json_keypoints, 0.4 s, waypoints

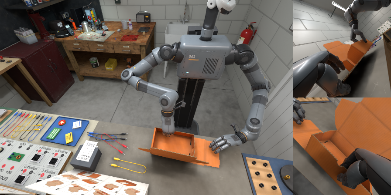R 453 -161 93, -25 0 -97, 96 11 -24, 0, tips 17 39 122, 24 53 125, 6 51 124, -13 48 121. L 496 100 47, 34 -63 -70, -34 61 -71, 42, tips 17 -18 124, 26 -76 125, 6 -76 124, -15 -76 121. Base. Camera 920 -190 831, -70 -15 -70, -16 99 -4
{"right": {"points": [482.9, -161.5, 209.5, 443.7, -162.5, 95.6, 462.9, -160.3, 90.7], "thumb": [17.1, 39.2, 122.5], "index": [24.0, 53.3, 124.9], "middle": [5.6, 50.9, 124.3], "ring": [-12.6, 47.9, 120.9]}, "left": {"points": [455.2, 174.9, 131.5, 485.3, 118.7, 25.3, 506.4, 81.0, 69.1], "thumb": [16.7, -17.8, 123.8], "index": [26.2, -75.8, 125.0], "middle": [5.6, -75.8, 124.3], "ring": [-15.2, -76.0, 121.0]}, "base": [0.0, 0.0, 0.000]}

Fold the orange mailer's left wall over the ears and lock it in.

{"right": {"points": [482.9, -161.1, 187.3, 443.7, -162.4, 73.4, 463.0, -160.2, 68.5], "thumb": [22.0, 71.5, 105.3], "index": [22.0, 32.0, 114.2], "middle": [5.6, 42.0, 119.6], "ring": [-11.7, 41.5, 117.6]}, "left": {"points": [460.7, 174.8, 143.9, 489.4, 118.0, 37.5, 509.7, 79.5, 81.6], "thumb": [16.5, -17.2, 123.7], "index": [25.8, -76.0, 125.0], "middle": [5.6, -75.9, 124.4], "ring": [-15.5, -76.4, 121.0]}}
